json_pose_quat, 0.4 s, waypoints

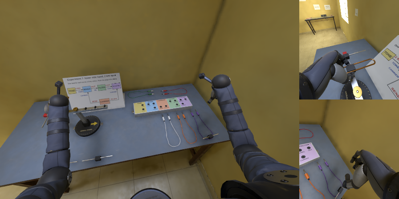R 518 -501 259, 0 0 -100, 42 -91 0, 25, tips 16 19 107, 16 74 107, 6 44 74, -10 41 66, -22 39 59. L 669 419 231, 53 0 -85, -2 -100 -1, 9, tips 15 -31 124, 15 -63 125, 7 -45 62, -10 -43 55, -22 -42 51. Base. Head -12 45. Camera 130 -17 754, 69 -15 -71, -21 -98 0
{"right": {"position": [0.518, -0.501, 0.259], "rotation": [0.001, -0.976, -0.217, -0.003], "gripper": 0.025, "thumb": [0.016, 0.019, 0.107], "index": [0.016, 0.074, 0.107], "middle": [0.006, 0.044, 0.074], "ring": [-0.010, 0.041, 0.066], "little": [-0.022, 0.039, 0.059]}, "left": {"position": [0.669, 0.419, 0.231], "rotation": [0.001, -0.961, 0.011, -0.278], "gripper": 0.009, "thumb": [0.015, -0.031, 0.124], "index": [0.015, -0.063, 0.125], "middle": [0.007, -0.045, 0.062], "ring": [-0.010, -0.043, 0.055], "little": [-0.022, -0.042, 0.051]}, "base": [0.000, 0.000, 0.000], "head": [-0.208, 0.793]}

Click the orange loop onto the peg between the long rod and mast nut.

{"right": {"position": [0.517, -0.501, 0.259], "thumb": [0.016, 0.019, 0.106], "index": [0.017, 0.075, 0.107], "middle": [0.007, 0.044, 0.074], "little": [-0.021, 0.039, 0.059]}, "left": {"position": [0.669, 0.419, 0.224], "rotation": [0.009, -0.960, 0.013, -0.279], "gripper": 0.000, "thumb": [0.016, -0.039, 0.122], "index": [0.016, -0.055, 0.123], "ring": [-0.010, -0.042, 0.056], "little": [-0.021, -0.041, 0.051]}}
